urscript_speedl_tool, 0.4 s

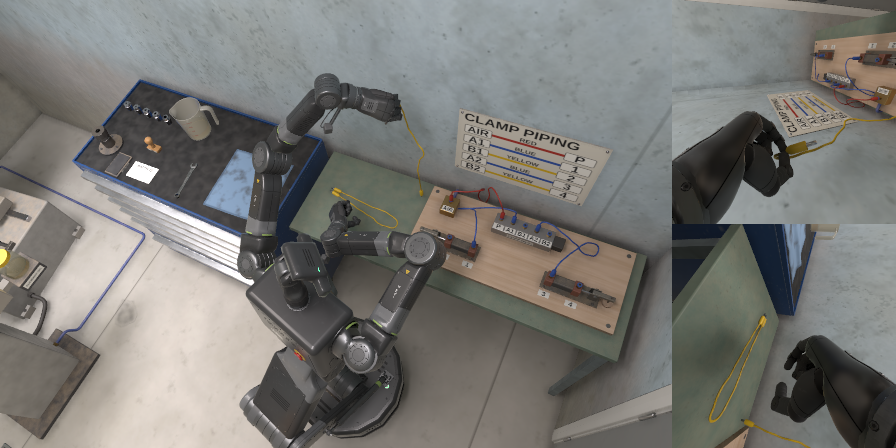R -183 1474 818, 62 62 49, -62 0 78, 11, tips 18 28 106, 17 66 108, 7 44 74, -10 40 66, -21 39 60. L -11 1088 933, 51 64 57, -74 0 67, 0, tips 18 -38 106, 19 -52 109, 6 -45 62, -10 -43 56, -22 -42 50. Base. Camera 1594, -15 87 46, 99 16 0

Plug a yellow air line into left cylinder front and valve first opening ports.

speedl(in_tool([0.000, 0.000, 0.000, 0.00, 0.00, 0.00]), a=5) # right
rq_move(225) # right
set_thumb([0.000, 0.000, 0.000]) # right
set_index([0.000, 0.000, 0.000]) # right
set_middle([0.000, 0.000, 0.000]) # right
set_ring([0.000, 0.000, 0.000]) # right
set_little([0.000, 0.000, 0.000]) # right
speedl(in_tool([0.000, 0.000, 0.000, 0.00, 0.00, 0.00]), a=5) # left
rq_move(255) # left
set_thumb([0.000, 0.000, 0.000]) # left
set_index([0.000, 0.000, 0.000]) # left
set_middle([0.000, 0.000, 0.000]) # left
set_ring([0.000, 0.000, 0.000]) # left
set_little([0.000, 0.000, 0.000]) # left
set_base([0.000, 0.000, 0.000])
